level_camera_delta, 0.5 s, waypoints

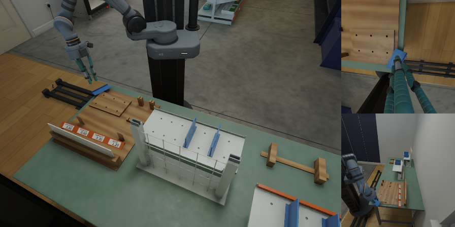R -452 676 848, 17 96 -20, -93 9 -34, 26. Base. Camera 768, -2 75 66, 100 3 0

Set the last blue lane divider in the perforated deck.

R483536512504515495500
